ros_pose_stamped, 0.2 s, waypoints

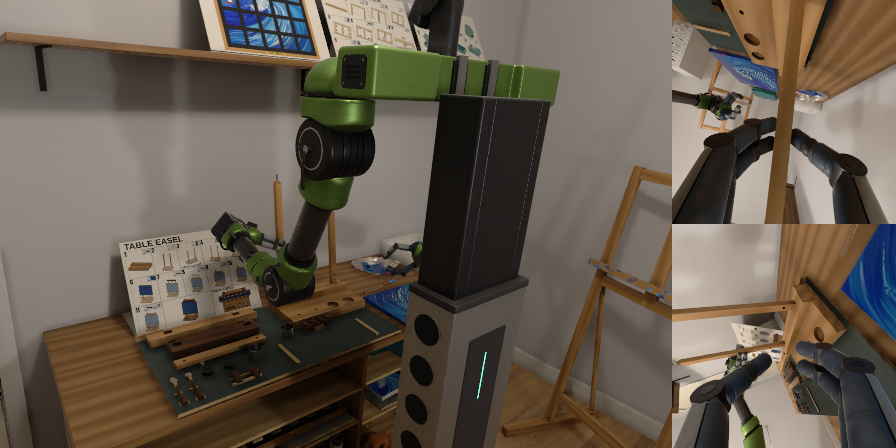R 419 -307 192, 70 60 -39, -35 -20 -92, 26, tips 0 -22 145, 12 21 146, -12 21 146. L 623 18 246, -10 -91 -41, 99 -4 -16, 10, tips 0 13 145, 12 -14 147, -12 -14 146. Base. Camera -619 762 773, 75 -59 -29, -61 -79 6
right_pose: {position: {x: 0.4192, y: -0.3067, z: 0.1917}, orientation: {x: -0.745, y: 0.377, z: -0.212, w: 0.508}}
right_gripper: {position: 0.0260}
right_thumb: {thumb_x: 0.0000, thumb_y: -0.0221, thumb_z: 0.1454}
right_index: {index_x: 0.0115, index_y: 0.0210, index_z: 0.1462}
right_middle: {middle_x: -0.0115, middle_y: 0.0210, middle_z: 0.1462}
left_pose: {position: {x: 0.6229, y: 0.0182, z: 0.2461}, orientation: {x: 0.574, y: 0.613, z: -0.435, w: 0.324}}
left_gripper: {position: 0.0096}
left_thumb: {thumb_x: 0.0000, thumb_y: 0.0127, thumb_z: 0.1446}
left_index: {index_x: 0.0115, index_y: -0.0139, index_z: 0.1469}
left_middle: {middle_x: -0.0115, middle_y: -0.0141, middle_z: 0.1461}
base: {forward: 0.0000, left: 0.0000, turn_left: 0.000}

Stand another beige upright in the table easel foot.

right_pose: {position: {x: 0.4192, y: -0.3076, z: 0.1915}, orientation: {x: -0.746, y: 0.373, z: -0.212, w: 0.509}}
right_gripper: {position: 0.0265}
right_thumb: {thumb_x: 0.0000, thumb_y: -0.0222, thumb_z: 0.1450}
right_index: {index_x: 0.0115, index_y: 0.0213, index_z: 0.1463}
right_middle: {middle_x: -0.0115, middle_y: 0.0213, middle_z: 0.1463}
left_pose: {position: {x: 0.6212, y: 0.0187, z: 0.2346}, orientation: {x: 0.572, y: 0.615, z: -0.434, w: 0.325}}
left_gripper: {position: 0.0000}
left_thumb: {thumb_x: 0.0000, thumb_y: -0.0104, thumb_z: 0.1326}
left_index: {index_x: 0.0115, index_y: 0.0089, index_z: 0.1360}
left_middle: {middle_x: -0.0115, middle_y: 0.0057, middle_z: 0.1364}
base: {forward: 0.0002, left: 0.0000, turn_left: 0.001}
